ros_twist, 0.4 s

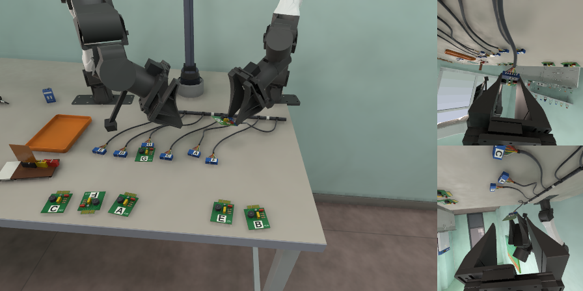R 375 -35 126, -20 80 -57, -97 -25 -1, 62. L 333 118 95, 41 -72 -56, 86 51 -2, 31. Camera 901 11 463, -77 9 -63, 8 100 4

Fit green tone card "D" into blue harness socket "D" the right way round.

right_twist: {linear: {x: 0.033, y: -0.183, z: 0.002}, angular: {x: 0.01, y: -0.01, z: -0.41}}
right_gripper: {position: 0.062}
left_twist: {linear: {x: 0.021, y: 0.006, z: -0.023}, angular: {x: 0.15, y: 0.21, z: 0.54}}
left_gripper: {position: 0.021}
